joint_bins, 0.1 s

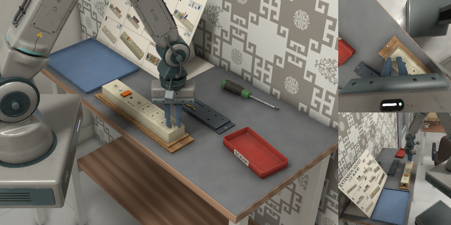R joints -25 29 -2 126 3 25 111, 425 156 69, 0 0 -100, -100 1 0, 16. Torso joints 580. Base. Camera 434 -976 951, -1 80 -60, 100 1 -1

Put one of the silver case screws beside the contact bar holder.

128 129 128 128 128 126 128 38 128 128 128 128
